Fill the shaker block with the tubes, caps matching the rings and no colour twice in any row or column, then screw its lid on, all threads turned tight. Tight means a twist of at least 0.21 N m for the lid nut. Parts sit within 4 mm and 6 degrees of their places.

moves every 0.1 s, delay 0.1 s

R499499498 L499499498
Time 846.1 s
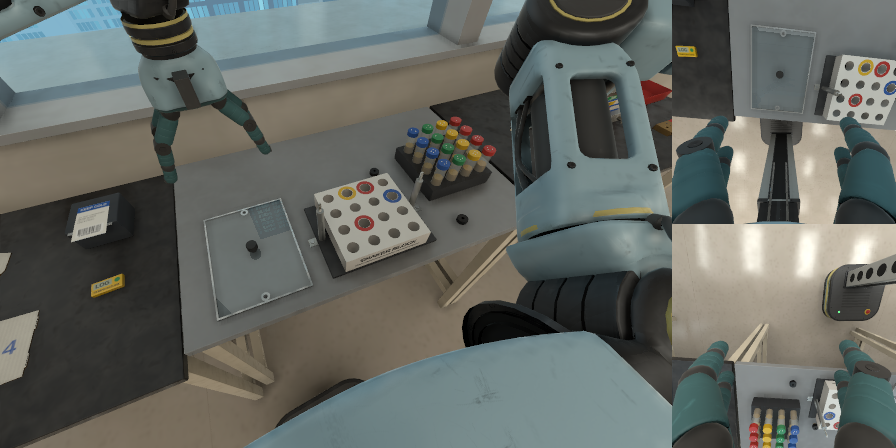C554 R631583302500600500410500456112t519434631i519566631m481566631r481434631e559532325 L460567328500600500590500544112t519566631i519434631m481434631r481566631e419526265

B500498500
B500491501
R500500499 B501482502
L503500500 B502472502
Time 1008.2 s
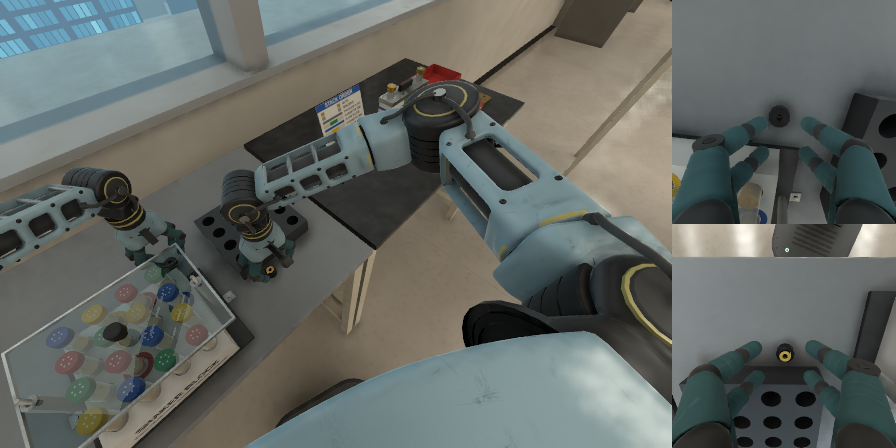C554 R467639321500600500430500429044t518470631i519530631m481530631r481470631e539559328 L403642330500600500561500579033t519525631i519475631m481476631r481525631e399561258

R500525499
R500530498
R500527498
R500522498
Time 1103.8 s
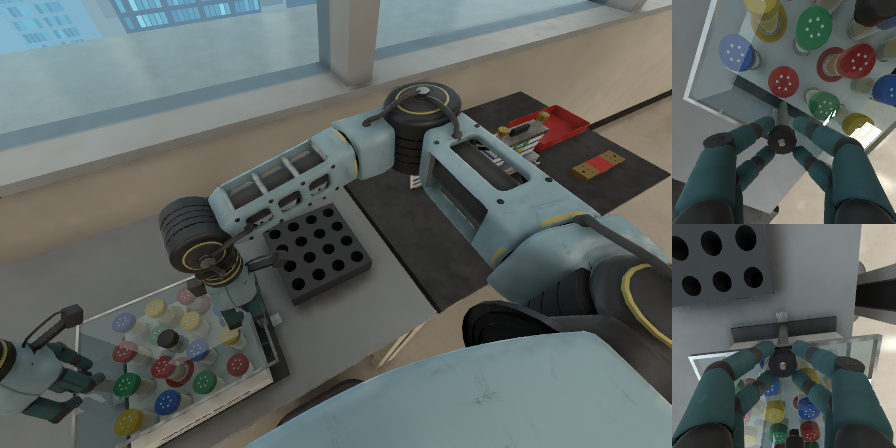C554 R463624294500600500542500409018t519483631i519517631m481517631r481483631e531558327 L403624263500600500588500452019t519517631i519482632m481482632r481519632e381562190

Ri500500499
R502499499t500501500
Lm500501500
Li500501500
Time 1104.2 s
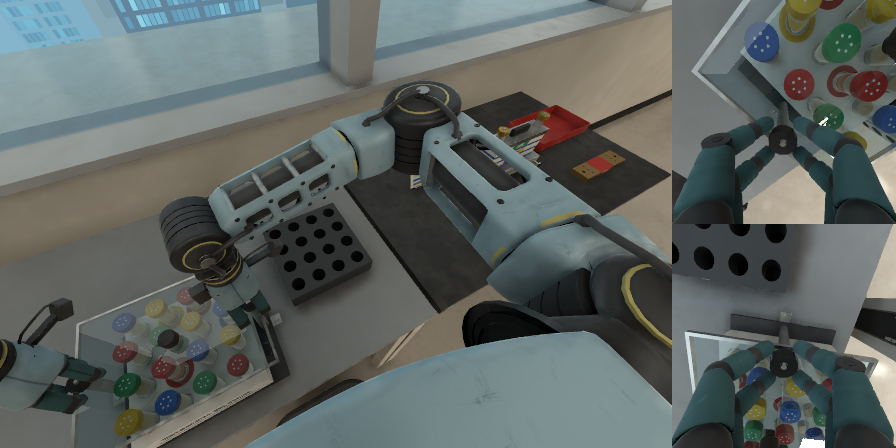C554 R463624294500600500559500419019t519483631i519517631m481517631r481483631e531558327 L403625263500600500595500470019t519517631i519482631m481482631r481518631e382562190

Rt500505500i500496500m500496500r500505500 Lt500495500i500505500m500505500r500495500
R501500500500503501500e500498500 L501499499500503500500m500505500
R501500500500505501500t500505500e500497500 L501499499500506500500t500495500i500505500m500505500r500495500
R501500500500509500500t500505500i500496500m500496500r500505500 L502499499500509500500t500495500i500505500m500505500r500495500
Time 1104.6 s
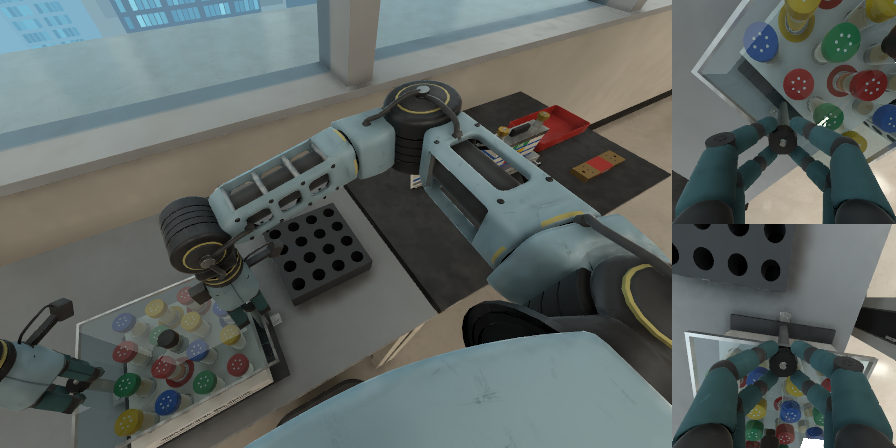C554 R463624294500600500557500418010t519488631i519514631m481514631r481487631e531557327 L403625263500600500595500467010t519513631i519486631m481487631r481513631e382562190

R502499499500513500500t500505500i500496500m500496500r500505500 L502499499500513500500t500495500i500505500m500505500r500495500
R502499499500518500500t500499500i500496500m500496500r500505500 L502499499500517500500t500495500i500505500m500505500r500495500
R502499499500525500500i500501500m500496500r500501500 L501499499500525501500t500494500i500506500m500506500r500495500
R502500499500535500500t500499499m500496500r500499500 L501499499500535501500i500501499m500506499r500495500
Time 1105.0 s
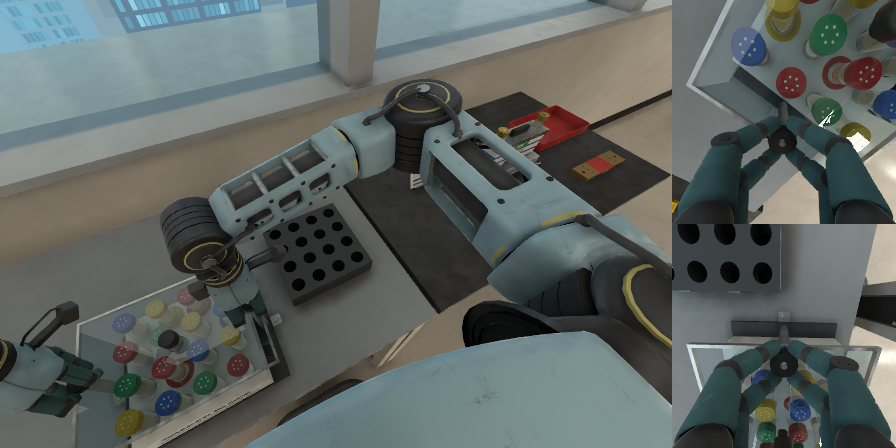C554 R463624294500600500541500409008t519488632i519512631m481510631r481490631e531557326 L403625263500600500587500451004t519509632i519489632m481491632r481508631e382562190

R502500499500544500500t500514494i500485493m500486493r500516492 L501500499500545500500t500493496i500511495m500510495r500492496
R501500499500552500500t500523489i500472484m500475484r500528483 L502500500500552500500t499483490i500528484m500524485r500476485
R501499500500554500500t500525486i500467478m500470478r500533477 L502500500500554500500t499476483i500541470m500534473r500464472
R501498499500551500500t499522486i500469477m500470477r500532475 L502498500500551500500m500533473r500465472
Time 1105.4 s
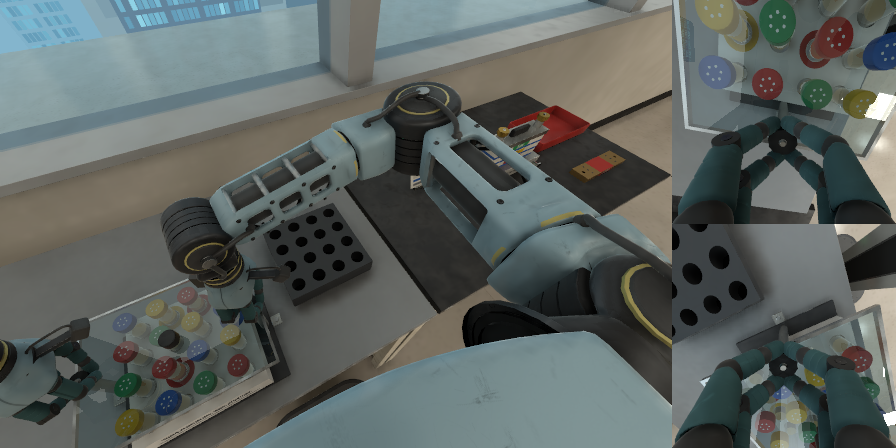C554 R463625294500600500496500400000t519494629i519505628m481504628r481497628e531558326 L403625263500600500555500417000t520503629i519491631m481496630r481506630e382562190

R502498499500540501500t499525484i500468475m500467474r500531474 L503498499500540500500t498479485i500537471m500533473r500464471
R501498499500524501500m500464472r500528476 L503497499500524500500t498481487i500538470m500531473r500463469
Rr500525479 Lt498483488i500539469m500530474
R501499500500504500500m500461470 Lm500528476
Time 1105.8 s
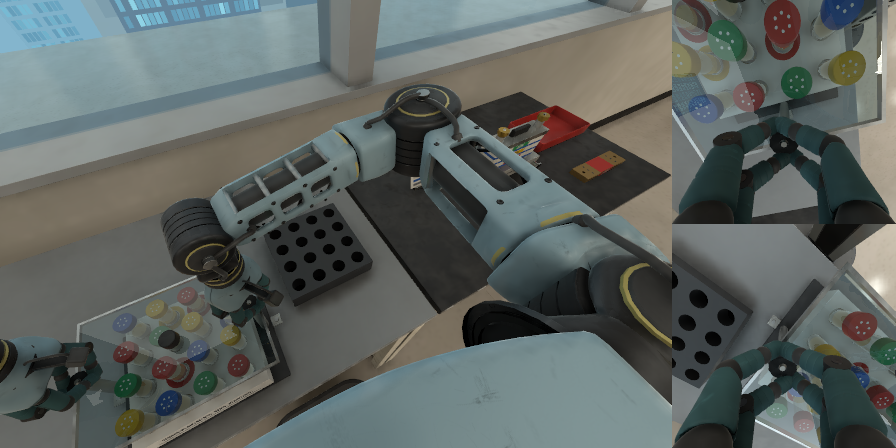C554 R463624294500600500456500410000t519493629i519502627m481510631r481504625e532559326 L403625263500600500516500401000t521497626i519491631m481503626r481508631e382562190

Lr500460467
hold
Rm500460469 Li500541467
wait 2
Rt499523486i500474480m500463473r500521483 Lt499487490i500538471m500524480r500462470
Rt499510494i500489493m500478487r500505496 Lt499500499i500522487m500508494r500478486
Rt499494500i500510502m500500498r500484505 Lt499516504i500499497m500486503r500501497
Rt499488502i500518504m500508500r500476507 Lt499522505i500489500m500478505r500509499
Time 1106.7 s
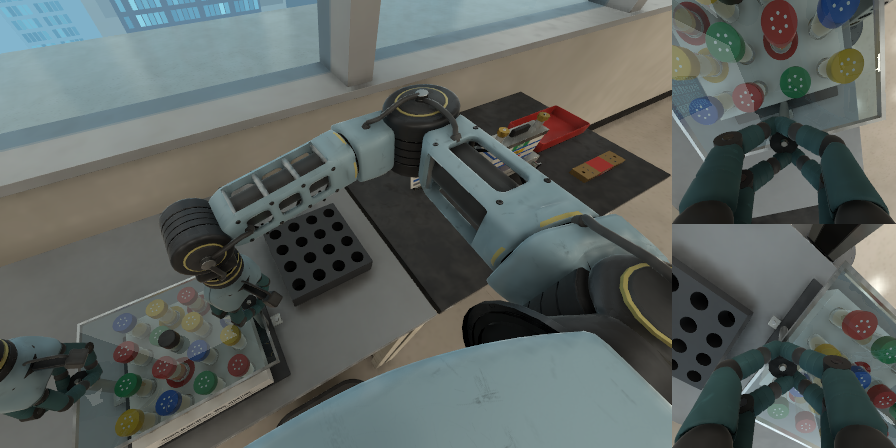C554 R463625294501600500455501411000t519492630i519502627m481511631r481504624e531559326 L403625263500600500515500401000t521497625i519491631m481503626r481510632e382562190

Ri500521505r500472508 Lt499523506i500489500m500476506
Rt500493501i500525505r500468508 Lt499520505i500490501m500474507
Ri500529506r500464509 Lt498507501m500476505
R502497501i500533506r500459509 Lt499500500i500499500
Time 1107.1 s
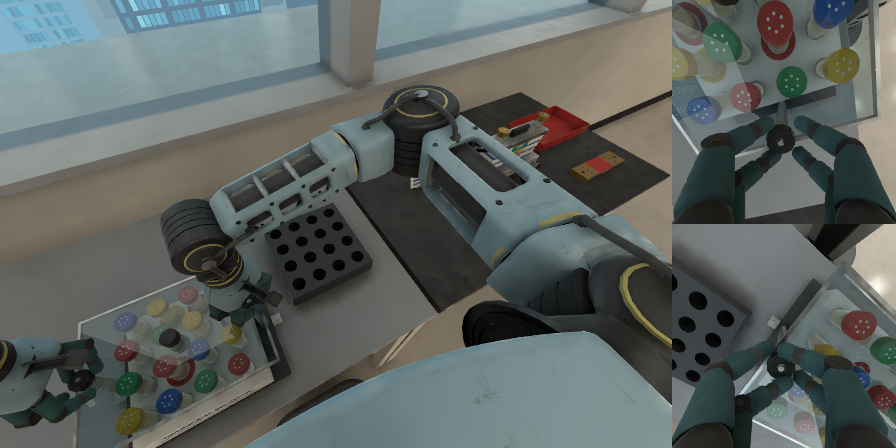C554 R463625294501600500456501410004t518481631i519501626m481518631r481502623e531559327 L403625264500600500515500401022t520520631i519481631m481485630r481518631e382562191

Ri500535506r500455509 Lm500499500
Ri500506501 Lm500506499
Ri500492500r500503500 Li500501500
Ri500488499r500516499 Lt500499500i500501500m500505500
